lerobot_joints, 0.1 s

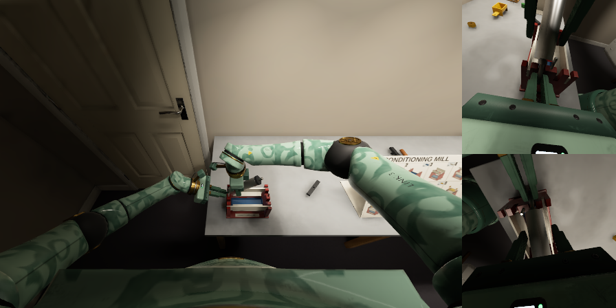R joints 70 9 -103 80 -138 92 -40, 410 -31 150, 1 -10 -99, 100 0 1, 49. L joints 32 25 -63 63 -76 56 -117, 408 35 95, 1 -89 -46, -100 0 -1, 9. Torso joints 499. Base. Head 0 50. Camera 100 0 733, 64 0 -77, 0 -100 0
{"right_j1.pos": 70.0, "right_j2.pos": 9.4, "right_j3.pos": -102.8, "right_j4.pos": 80.0, "right_j5.pos": -138.5, "right_j6.pos": 91.8, "right_j7.pos": -40.4, "right_grip.pos": 45, "left_j1.pos": 32.4, "left_j2.pos": 25.0, "left_j3.pos": -62.9, "left_j4.pos": 63.0, "left_j5.pos": -75.9, "left_j6.pos": 55.7, "left_j7.pos": -116.5, "left_grip.pos": 9, "t1.pos": 499.3, "forward.pos": 0.0, "left.pos": 0.0, "turn_left.pos": 0.0, "pan.pos": 0.1, "tilt.pos": 50.0}

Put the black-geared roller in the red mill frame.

{"right_j1.pos": 69.1, "right_j2.pos": 9.4, "right_j3.pos": -101.5, "right_j4.pos": 79.8, "right_j5.pos": -139.8, "right_j6.pos": 92.8, "right_j7.pos": -41.3, "right_grip.pos": 9, "left_j1.pos": 32.6, "left_j2.pos": 24.9, "left_j3.pos": -63.5, "left_j4.pos": 62.3, "left_j5.pos": -76.6, "left_j6.pos": 55.4, "left_j7.pos": -116.0, "left_grip.pos": 0, "t1.pos": 499.4, "forward.pos": 0.1, "left.pos": 0.1, "turn_left.pos": 0.0, "pan.pos": 0.1, "tilt.pos": 49.9}
